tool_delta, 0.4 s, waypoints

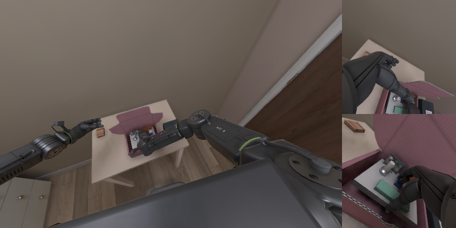R -178 704 308, -5 99 15, -38 -16 91, 68, tips 12 -4 105, 20 78 106, 5 77 106, -9 36 47, -18 35 43. L -360 497 304, 80 35 49, 60 -46 -66, 81, tips 13 10 103, 18 -89 104, 3 -90 105, -11 -90 102, -24 -88 86. Base. Head -15 54. Camera 1560, 0 81 59, 100 0 0

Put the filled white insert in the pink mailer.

R500492546500500500485t499522501i500493501m500484498r500500500l500500500 L500500500500500500500 B500500500
